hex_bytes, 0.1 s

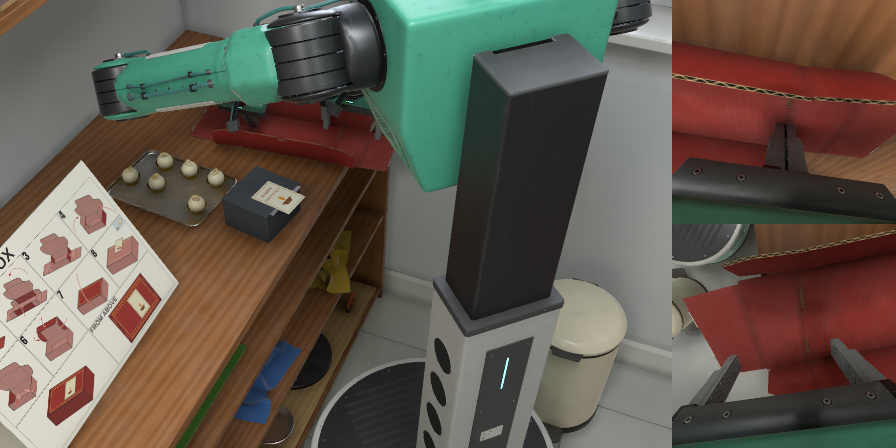R 31 1136 1502, 1 98 18, -96 -4 28, 110. L -200 1163 1563, 12 91 41, -96 0 28, 1. Base. Camera 1999, 0 69 72, 100 1 0

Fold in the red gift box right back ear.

8056DB7DE7E282A7F8001800800800800800800FFF800800800
